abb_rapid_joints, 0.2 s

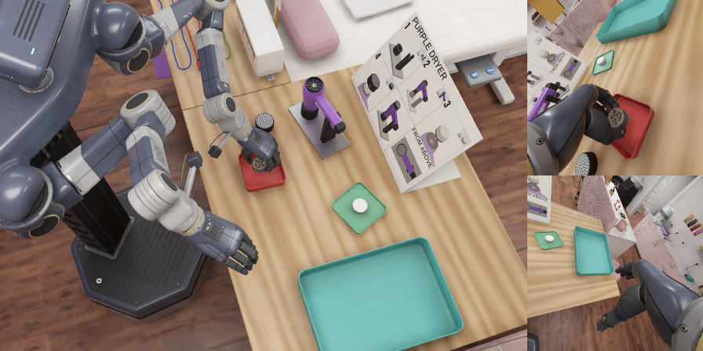R joints -60 94 53 106 -77 -98 -41, 473 -136 390, 0 0 -100, 100 0 0, 96, tips 15 -12 123, 21 106 124, 4 106 125, -13 107 122, -28 104 102. L joints 67 71 -119 118 23 -60 72, 421 201 68, -1 0 -100, -100 3 1, 36, tips 16 -22 124, 21 -73 125, 4 -73 125, -12 -68 122, -28 -70 109. Torso joints 628. Base. Camera 643 -412 1450, -13 39 -91, 94 34 1
T_ROB_R: MoveAbsJ [-60.1,94.0,53.4,105.7,-77.4,-97.5,-41.2], vmax, fine, tool0;
T_ROB_R: g_MoveTo 96.0;
T_ROB_R: Set_thumb [14.9,-12.0,123.1];
T_ROB_R: Set_index [21.1,105.6,124.2];
T_ROB_R: Set_middle [3.9,106.3,125.3];
T_ROB_R: Set_ring [-12.6,106.7,121.6];
T_ROB_R: Set_little [-28.1,104.4,102.2];
T_ROB_L: MoveAbsJ [67.2,71.1,-118.6,118.4,22.9,-59.9,72.4], vmax, fine, tool0;
T_ROB_L: g_MoveTo 35.8;
T_ROB_L: Set_thumb [16.0,-22.0,123.9];
T_ROB_L: Set_index [21.2,-72.6,125.2];
T_ROB_L: Set_middle [3.9,-73.2,124.9];
T_ROB_L: Set_ring [-12.2,-67.5,121.8];
T_ROB_L: Set_little [-27.5,-69.8,109.5];
Set_torso [627.8];
Set_base [0.0,0.0,0.0];

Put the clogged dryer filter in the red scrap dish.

T_ROB_L: MoveAbsJ [67.6,68.9,-120.6,116.4,20.2,-58.5,72.6], vmax, fine, tool0;
T_ROB_L: g_MoveTo 21.3;
T_ROB_L: Set_thumb [16.7,-31.4,122.1];
T_ROB_L: Set_index [20.9,-65.9,124.0];
T_ROB_L: Set_middle [4.1,-69.4,123.9];
T_ROB_L: Set_ring [-12.2,-67.4,121.8];
T_ROB_L: Set_little [-27.4,-70.5,109.4];
Set_base [0.0,-0.1,0.0];
